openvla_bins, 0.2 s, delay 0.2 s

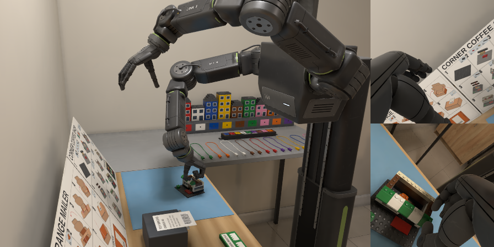R 30 215 1212, -8 96 26, 87 -6 49, 10, tips 14 23 91, 14 55 92, 5 36 62, -8 34 55, -18 33 50. L -131 -110 927, -1 96 29, 96 -7 27, 81, tips 13 10 103, 18 -89 104, 3 -90 105, -11 -90 102, -24 -88 86. Base. Camera 1412, 1 -96 -29

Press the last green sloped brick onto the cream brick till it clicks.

128 128 127 131 126 124 12 128 129 128 128 126 128 128 128 128 128 128 128 128 128 128 128 128 128 128 128 128 255 128 128 128 128 128 128 128 128 128 128 128 128 128 128 128 128 128 128
